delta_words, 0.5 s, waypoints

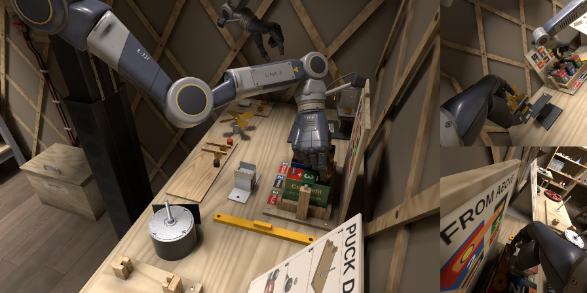R 221 440 516, 28 95 -13, -39 -1 -92, 10, tips 16 30 124, 15 65 125, 6 45 62, -10 43 56, -22 41 51. L 167 314 981, 36 85 -37, -59 52 61, 31, tips 15 -15 125, 15 -78 125, 6 -43 74, -10 -41 66, -22 -39 59. Base. Camera 574, -3 57 82, 100 5 0

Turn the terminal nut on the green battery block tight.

R right 1 near 2 tipnear 4 ccw 52 tipleft 13 open 4t499497500i500502500m500500501r500499500l501499500 L left 1 tipaway 0 close 1t500501500i500500500m500499499r500500499l500500499 B500500500
